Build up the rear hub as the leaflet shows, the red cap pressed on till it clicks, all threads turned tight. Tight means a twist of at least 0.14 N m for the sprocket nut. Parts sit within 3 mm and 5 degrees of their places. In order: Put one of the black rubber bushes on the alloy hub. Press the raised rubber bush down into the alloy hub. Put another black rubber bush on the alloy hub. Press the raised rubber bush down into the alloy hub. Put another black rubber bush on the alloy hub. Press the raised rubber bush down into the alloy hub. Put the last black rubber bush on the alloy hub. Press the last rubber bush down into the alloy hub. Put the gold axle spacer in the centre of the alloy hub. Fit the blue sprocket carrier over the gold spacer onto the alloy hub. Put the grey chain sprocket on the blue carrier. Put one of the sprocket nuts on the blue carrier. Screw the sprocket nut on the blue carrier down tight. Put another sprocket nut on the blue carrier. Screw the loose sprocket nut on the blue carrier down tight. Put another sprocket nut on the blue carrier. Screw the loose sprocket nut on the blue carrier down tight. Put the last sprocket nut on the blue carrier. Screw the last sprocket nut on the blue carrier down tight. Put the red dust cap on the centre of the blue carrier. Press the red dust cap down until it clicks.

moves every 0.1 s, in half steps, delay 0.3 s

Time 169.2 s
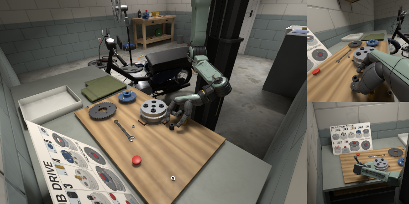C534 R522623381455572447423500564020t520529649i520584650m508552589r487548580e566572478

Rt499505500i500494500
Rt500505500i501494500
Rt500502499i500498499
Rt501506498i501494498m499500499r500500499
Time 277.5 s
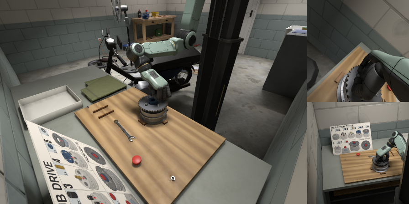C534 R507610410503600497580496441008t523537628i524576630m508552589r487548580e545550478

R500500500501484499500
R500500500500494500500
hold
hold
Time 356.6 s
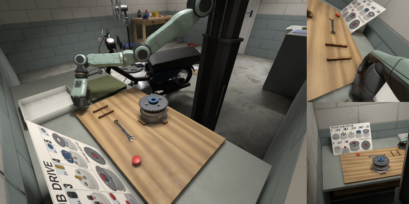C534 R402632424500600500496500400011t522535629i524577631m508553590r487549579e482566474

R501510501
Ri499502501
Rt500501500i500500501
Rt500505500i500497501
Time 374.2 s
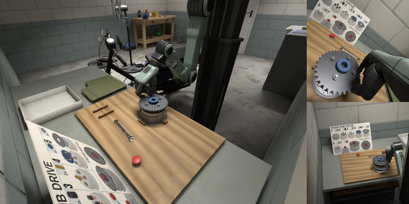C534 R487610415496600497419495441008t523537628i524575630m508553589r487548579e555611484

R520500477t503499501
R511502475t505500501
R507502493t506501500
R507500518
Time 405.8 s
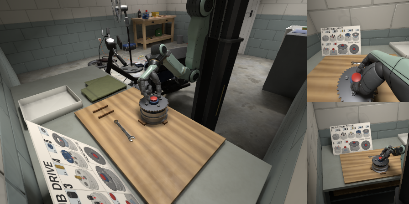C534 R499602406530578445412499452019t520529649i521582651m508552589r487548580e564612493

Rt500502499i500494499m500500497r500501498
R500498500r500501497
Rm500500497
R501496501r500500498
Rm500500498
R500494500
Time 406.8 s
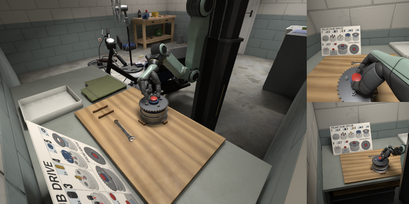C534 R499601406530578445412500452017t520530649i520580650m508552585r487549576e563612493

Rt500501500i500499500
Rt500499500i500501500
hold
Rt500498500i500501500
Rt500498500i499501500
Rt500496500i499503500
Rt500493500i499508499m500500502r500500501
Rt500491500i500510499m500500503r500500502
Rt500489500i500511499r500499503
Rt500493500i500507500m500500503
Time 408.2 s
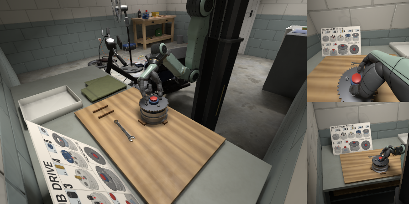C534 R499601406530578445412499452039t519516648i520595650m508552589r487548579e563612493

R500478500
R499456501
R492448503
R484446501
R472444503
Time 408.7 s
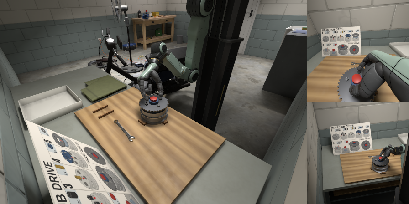C534 R499598406529578445412499452038t519517648i520596650m508552589r487549580e560611491

R463444506
R463450506
R470460504
R483478503
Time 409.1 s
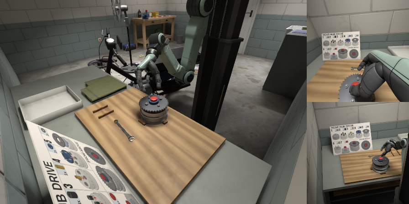C534 R495585407529578445412499452038t519517648i520596650m508552589r487549580e547610483

hold
hold
hold
hold
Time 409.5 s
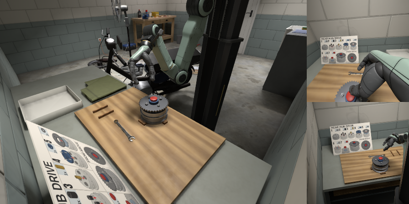C534 R489578407530578445412499452038t519517648i520596650m508552589r487549580e539607480

hold
hold
hold
hold
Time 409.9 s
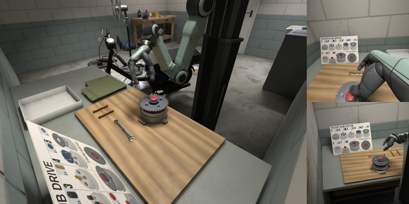C534 R489578407530578445412499452038t519517648i520596650m508552589r487549580e539608480

hold
hold
hold
hold
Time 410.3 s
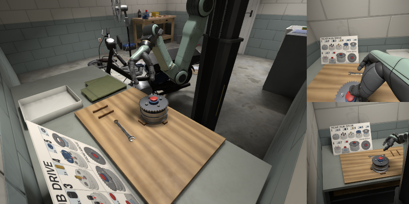C534 R489578407530578445412499452038t519517648i520596650m508552589r487549580e539608480

done
